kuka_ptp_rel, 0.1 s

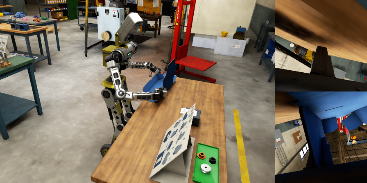R joints 29 31 -40 82 -59 55 -84, 477 -33 69, 13 98 -15, -99 13 1, 2. L joints -31 24 13 130 12 -44 -147, 390 345 24, 84 10 -53, -24 95 -21, 0. Torso joints 447. Base. Camera 766 -1634 887, -29 84 -47, 94 34 4

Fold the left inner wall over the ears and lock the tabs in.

R: PTP_REL {A1 0.56, A2 0.37, A3 -0.78, A4 0.51, A5 -1.26, A6 -0.70, A7 1.27}
R: GRIP(0.0)
L: PTP_REL {A1 -0.32, A2 -1.32, A3 0.84, A4 -0.04, A5 0.92, A6 2.44, A7 1.48}
